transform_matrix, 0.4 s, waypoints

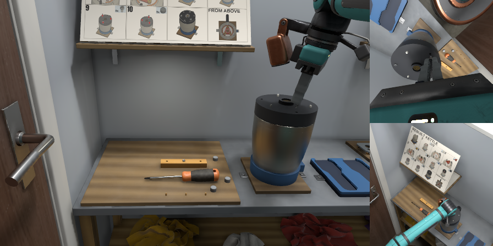R 413 71 262, 5 17 -98, -95 31 0, 7. Base. Camera -226 185 451, 89 22 -41, 25 -97 3
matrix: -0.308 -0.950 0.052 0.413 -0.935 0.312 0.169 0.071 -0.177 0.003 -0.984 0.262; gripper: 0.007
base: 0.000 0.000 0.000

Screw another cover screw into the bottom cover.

matrix: -0.307 -0.950 0.052 0.414 -0.936 0.311 0.163 0.070 -0.171 0.001 -0.985 0.257; gripper: 0.000
